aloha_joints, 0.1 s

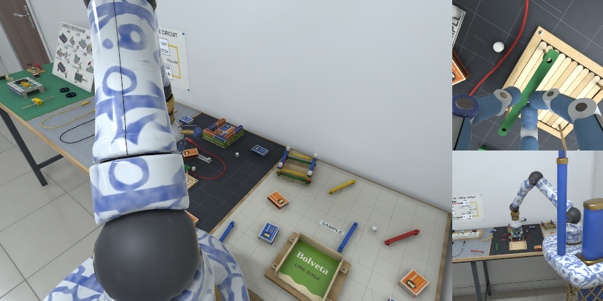R joints -32 44 -4 100 -1 34 -131, 493 229 72, 6 -3 -100, -95 32 -7, 7, tips 0 -17 146, 8 6 145, -7 6 145. Torso joints 586. Base. Camera -73 -134 614, 75 25 -61, 32 -95 0
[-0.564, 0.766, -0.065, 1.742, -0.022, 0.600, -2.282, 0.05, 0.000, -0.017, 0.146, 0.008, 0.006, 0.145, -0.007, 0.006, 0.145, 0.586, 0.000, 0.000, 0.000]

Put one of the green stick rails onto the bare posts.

[-0.566, 0.777, -0.065, 1.738, -0.025, 0.591, -2.280, 0.00, 0.000, -0.012, 0.145, 0.006, 0.003, 0.144, -0.005, 0.003, 0.143, 0.586, 0.000, 0.000, 0.000]
